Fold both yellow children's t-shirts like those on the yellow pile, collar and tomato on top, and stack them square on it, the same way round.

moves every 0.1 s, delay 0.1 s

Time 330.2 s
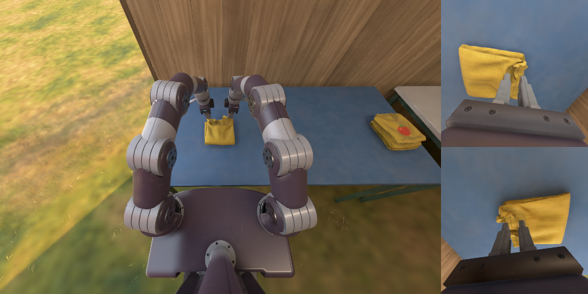C561 R515663396489599511502512401020e534575328 L483663394510599512495488599020e467571327 E500560

R500506494499500500507 L502505497500500500495
R499508492498500501500 L503507496500500499500
R498510490498500502505 L503508496499500499497
R498511489498500502500 L503508496499500499500
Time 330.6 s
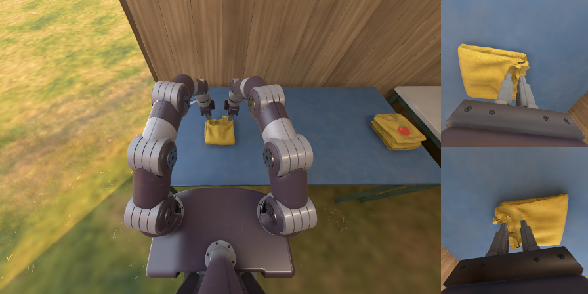C561 R514667392487599509502509400032e534576328 L484666393511599511495490599012e467573328 E500560

R499511489498500501505 L503509496499500498497
R499512489497500501500 L504510495
R498512489497499502505 L504510495499500498500
R498513488497499502500 L504510495
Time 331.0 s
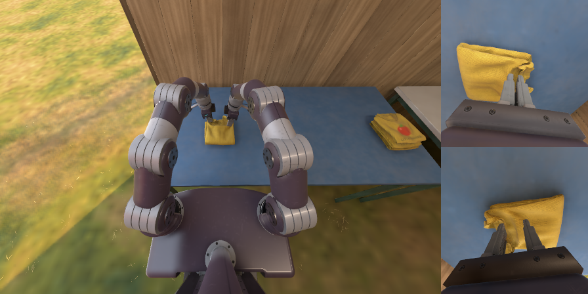C561 R514672389486599505502506400042e534577329 L486671391514599510495491599008e468575329 E500560

R498512488498500501505 L503510496499500499500
R498511490498500501500 L503509496499500498500
R499510490498500501503 L503508496500500498492
R499509491498500501500 L502506496500500499500
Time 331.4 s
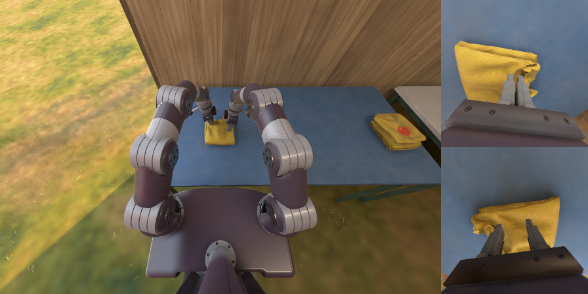C561 R513678384484599502502502400050e534579329 L487675390516598508495492600000e468578330 E500560

R499506493498500501500 L502505496
R500503496
L501500499
R500499499
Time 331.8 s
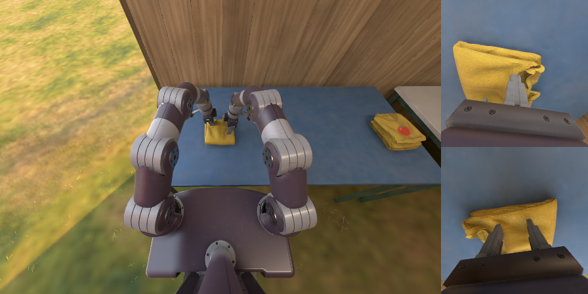C561 R513680383483599500502500400050e534580329 L488677389516598508495492600000e468578330 E500560

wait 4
R500500499
R500501499
R499501499
R499501499
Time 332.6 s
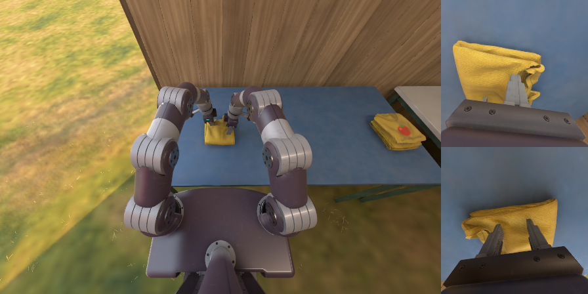C561 R513680383483599500502500400050e534581329 L488677389516598508495492600000e468578330 E500560

R500501499
R500501499
R500501499
R500501499
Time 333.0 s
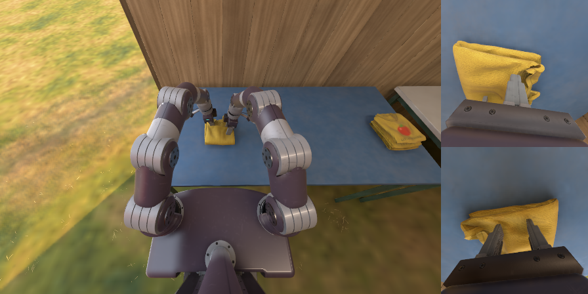C561 R513681383483599500502500400050e534581330 L488677389516598508495492600000e468578330 E500560

R500501499
R499501499
R499501499
R500501499
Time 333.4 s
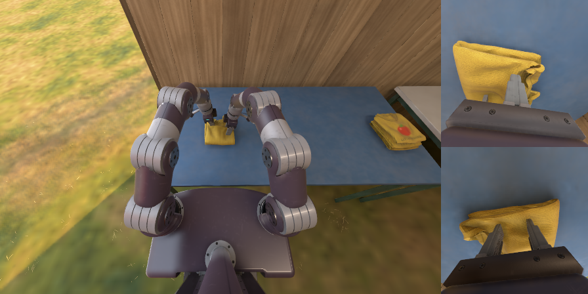C561 R512682383483599500502500400050e534582330 L488677389516598508495492600000e468578330 E500560

R500501499
hold
R500500499
hold
hold
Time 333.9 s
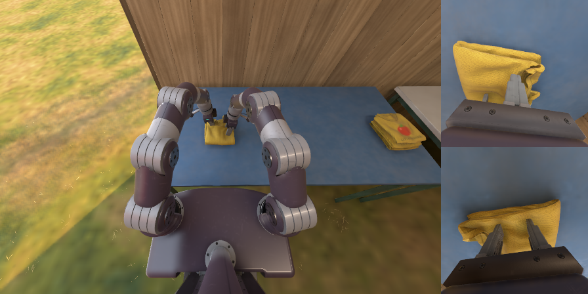C561 R512683383483599500502500400050e534582330 L488677389516598508495492600000e468578330 E500560

hold
R499500499
hold
R500500499
R500500499
hold
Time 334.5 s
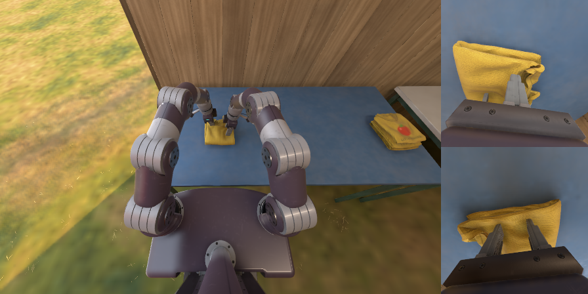C561 R512683383483599500502500400050e534583330 L488677389516598508495492600000e468578330 E500560

R500500499
R500500499
R500500499
R500500499
R500501499
hold
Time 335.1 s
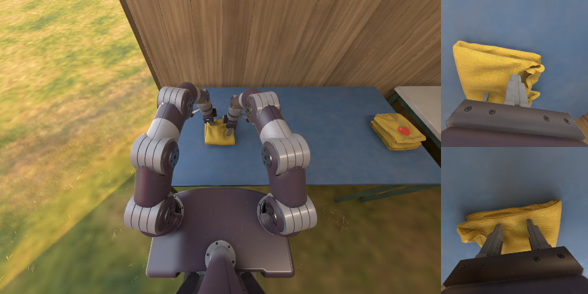C561 R512684383483599500502500400050e534583330 L488677389516598508495492600000e468578330 E500560

hold
hold
R499500499
R499501499
hold
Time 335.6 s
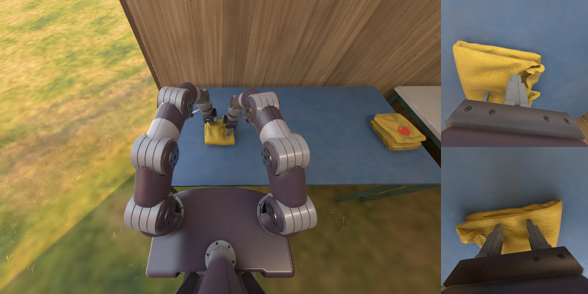C561 R512684383483599500502500400050e533583330 L488677389516598508495492600000e468578330 E500560

hold
hold
hold
R500501499
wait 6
R499501499
hold
hold
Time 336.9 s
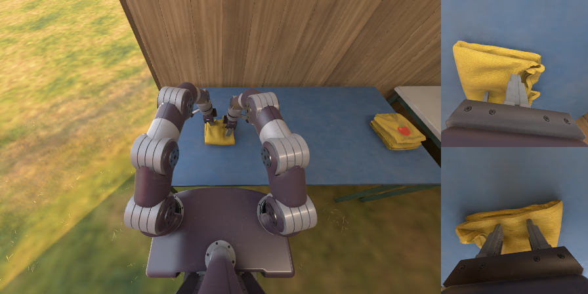C561 R512685383483599500502500400050e533584331 L488677389516598508495492600000e468578330 E500560

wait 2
L500500499
L499503499
L499505499499500500500
L499505499499500501500
L500505499
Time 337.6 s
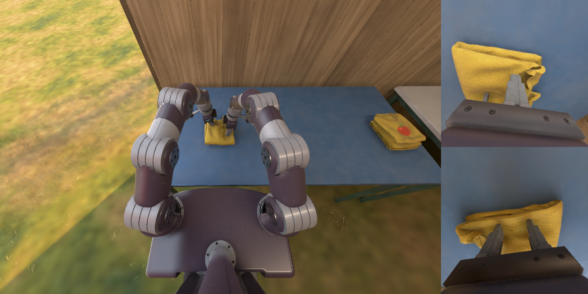C561 R512685383483599500502500400050e533584331 L488678389516598507495493600000e468580331 E500560

L500505499500501501500
L499505499
L499505500
L500505500500500501500
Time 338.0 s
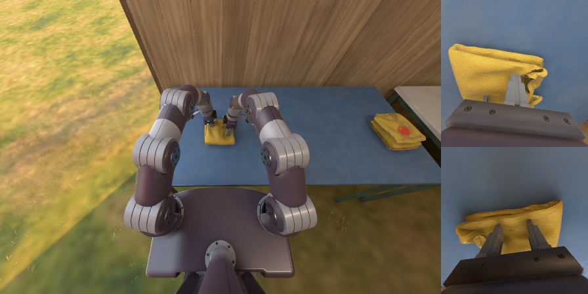C561 R512685383483599500502500400050e533584331 L487681389515599507496494600000e469582332 E500560

L500503501
L500502503501500500500
L500503503
L500502504501499500500
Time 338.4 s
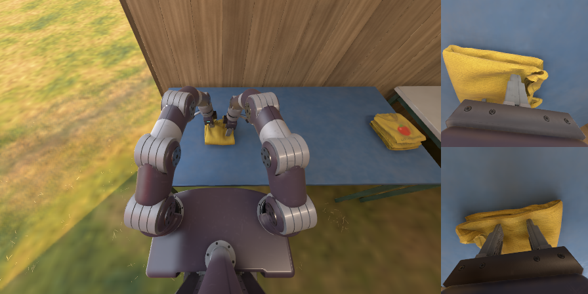C561 R512685383483599500502500400050e533584330 L487683391514599507496493600000e469584332 E500560

L500500505502499500500
L500499505502500500500
L500500505502500500500
L500500505502500500500
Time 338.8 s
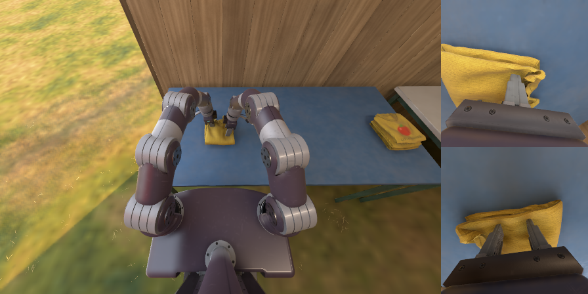C561 R512685383483599500502500400050e533584330 L487683393514599510496491599000e469585333 E500560

L500499505
L500499505502500500500
L500499506
L500499505502500500500
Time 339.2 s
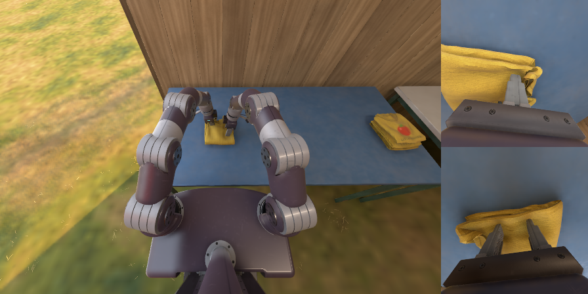C561 R512685383483599500502500400050e533584331 L487683396514598512495488599000e469587333 E500560

L499499505502499500500
L499499505502499500500
L500499506503500500500
L500499506503500500500
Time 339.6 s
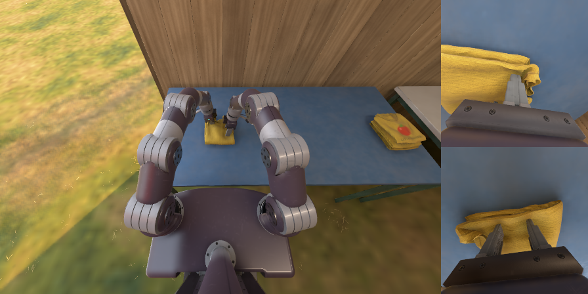C561 R512685383483599500502500400050e533584330 L487683398514598515495486599000e469587334 E500560

L500499506502500500500
L500499506502500500500
L500499505503499500500
L500499505503499500500
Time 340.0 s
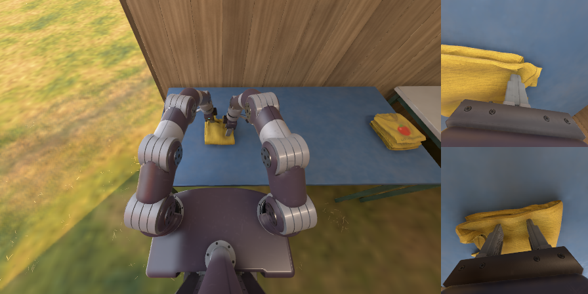C561 R512685383483599500502500400050e533584330 L487683401514597518495482598000e469588334 E500560

L500499505503500500500
L500499506503500500500
L500499505503499500500
L500499505503499500500
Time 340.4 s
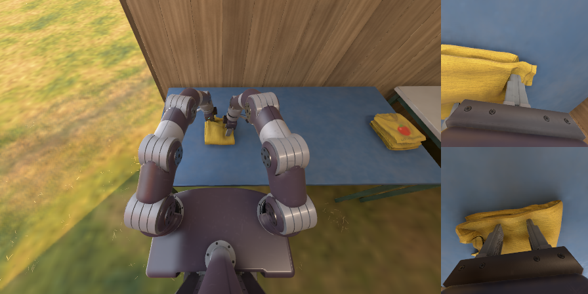C561 R512685383483599500502500400050e533584330 L487683404514597522494478597000e469589334 E500560

L500499505503500500500
L500499506503500500500
L500499506503499500500
L500499506503499500500
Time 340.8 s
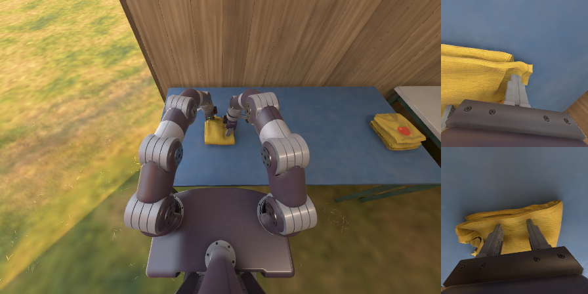C561 R512685383483599500502500400050e533584330 L487683407513596526493474596000e469590334 E500560

L500498506503500501500
L500499505503500501500
L500499505503499500500
L500499505504499500500
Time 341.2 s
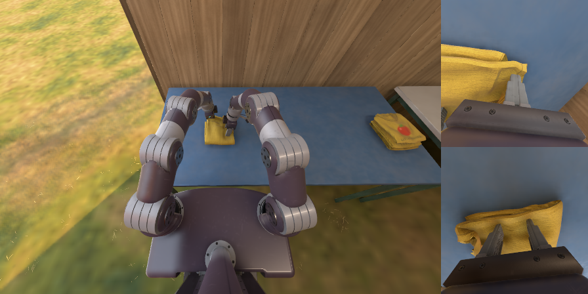C561 R512685383483599500502500400050e533584330 L487683409512594530493470595000e469591335 E500560

L500499506504500500500
L500499506503500500500
L499499505503499500500
L500498506504499500500
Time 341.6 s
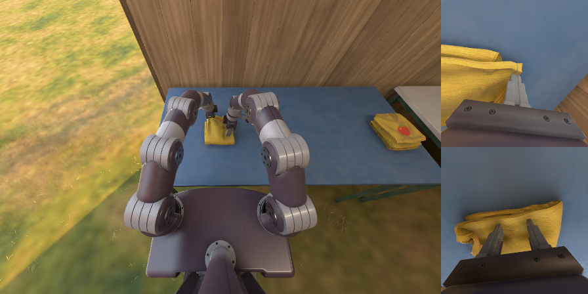C561 R512685383483599500502500400050e533584330 L487683412512593535492466594000e470592335 E500560

L500497506504500500500
L500497505503500500500
L500496504503499500500
L500495504503499500500
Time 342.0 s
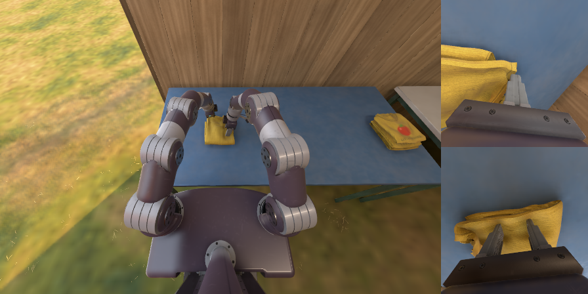C561 R512685383483599500502500400050e533584330 L487682415512591540491461592000e470592335 E500560

L500494503502500500500
L500494502502500500500
L500494501502500500500
L500494500
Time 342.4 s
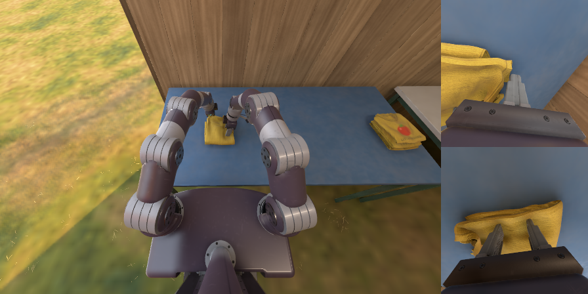C561 R512685383483599500502500400050e533584330 L487680417512590543491458590000e470591334 E500560

L500493499
L500493499
L500493499
L499494499499500500500
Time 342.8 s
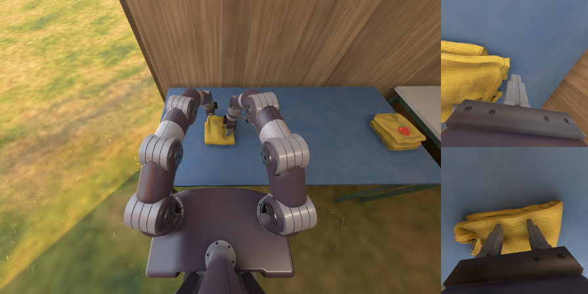C561 R512685383483599500502500400050e533584330 L487678417512589543491457590000e470589334 E500560

L499494499
L500494499
L500493498
L500493498
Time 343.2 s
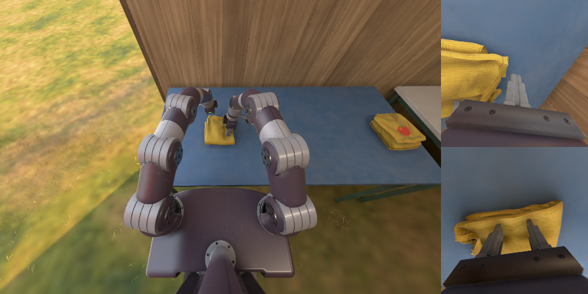C561 R512685383483599500502500400050e533584330 L487675417512590543491458590000e469587334 E500560

L500493498499500500500
L500494498
L500494498
L500494498
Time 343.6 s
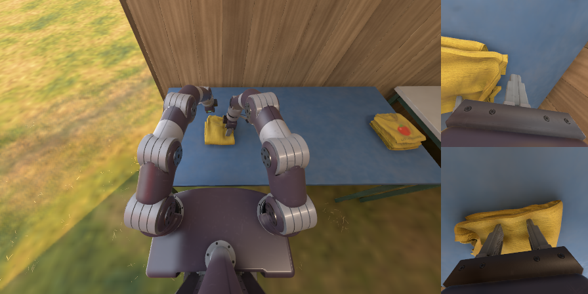C561 R512685383483599500502500400050e533584330 L487673416512590542491459591000e469586333 E500560

L500493498
L500493497499500500500
L500494497
L500494498
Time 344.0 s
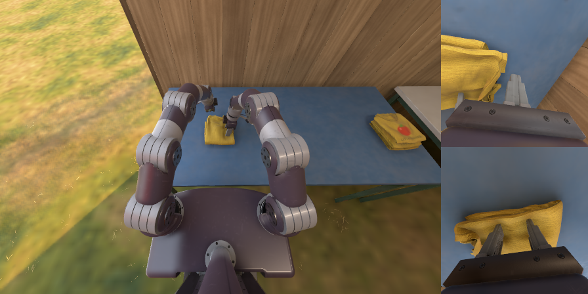C561 R512685383483599500502500400050e533584330 L487670415512590541491460591000e469584332 E500560

L499495498
hold
L500499499
hold
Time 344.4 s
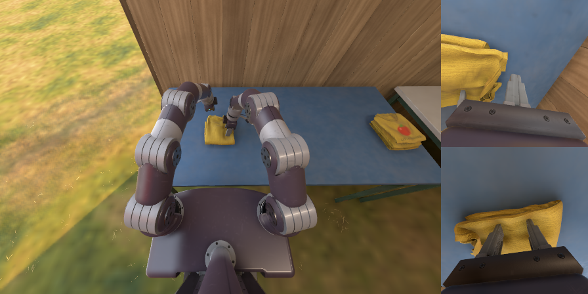C561 R512685383483599500502500400050e533584330 L487669415512591541491460591000e469583332 E500560

L500499499500500500510
R500499499 L500499497499501500507
R500497498 L499499494497501500500
R500496498 L499499491496501499505
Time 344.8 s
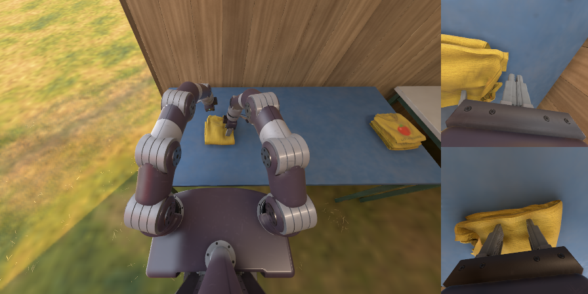C561 R512684383483599500502500400050e533583330 L487669414512592538492463592004e469582332 E500560

R501494499500499501500 L499500489496501499510
R501493499 L499500486495501499500
R500493499 L499500485494501499507
R500493499 L499500484493501499500
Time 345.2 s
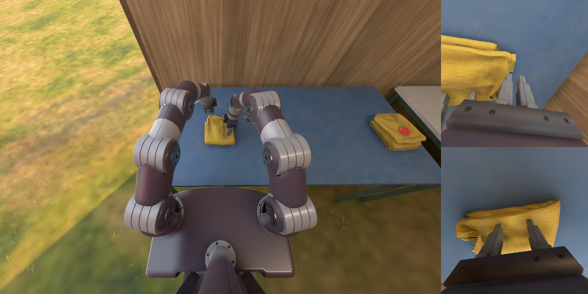C561 R512682383482598500503500400050e534582330 L487670409514594532493469595021e468580331 E500560

R500493500 L499501483493501499507
R501493500 L499502482493501499500
R501493500500500500491 L499502481493501499507
R500493500 L499501479493501499500
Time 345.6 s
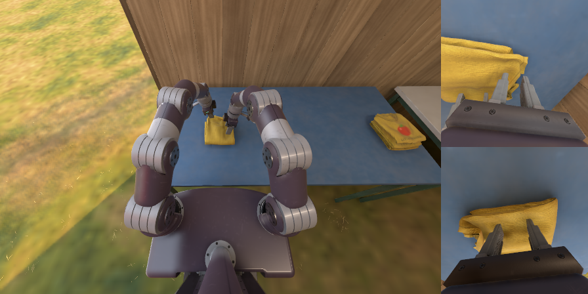C561 R512679383482598500503500400048e534580329 L487671401516596522493479598035e467579331 E500560

R499494502501500500482 L499502477492501500506
R499495503502500499500 L499504475493501500500
R499495505502500499490 L500505473493502500506
R498495506502500499500 L500506474493502500500
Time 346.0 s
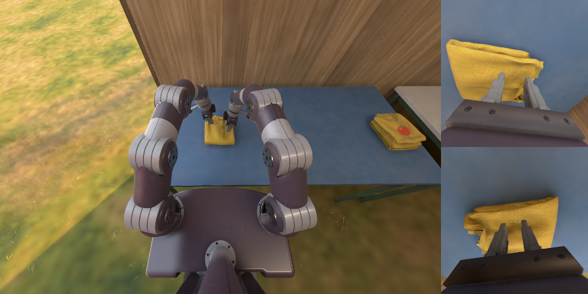C561 R512677385483599502503502400020e534579329 L486673390517598510496491599047e467576329 E500560

R498496506502500500491 L500507477493501500503
R498497506503500500500 L499509483494501500500
R498498505502500499496 L499509489496501500500
R498500504502500499500 L500511492497500500500
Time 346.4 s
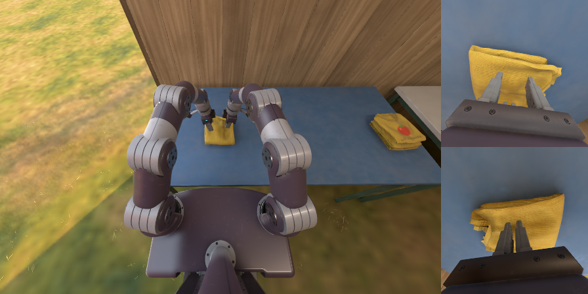C561 R511676388484599504503505400004e533580329 L486676384517599503497498600050e467576329 E500560

R498502503502501499495 L500514495
R499503502 L500514497499500500500
R499502502501500499500 L500513497
R499501501 L500508498
